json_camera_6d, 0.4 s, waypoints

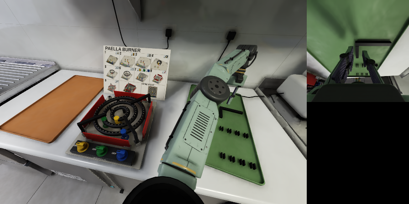R 399 -9 628, -14 92 37, 93 26 -27, 25. Base. Head 11 43. Camera 489, 0 -73 -68
{"arm": {"position": [0.399, -0.009, 0.628], "rotation": [0.347, -0.304, 0.887, 0.927, 0.257, -0.274], "gripper": 0.025}, "base": [0.000, 0.000, 0.000], "head": [0.198, 0.750]}

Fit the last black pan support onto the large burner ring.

{"arm": {"position": [0.390, 0.027, 0.645], "rotation": [0.348, -0.315, 0.883, 0.926, 0.260, -0.273], "gripper": 0.025}, "base": [0.000, 0.000, 0.000], "head": [0.196, 0.750]}
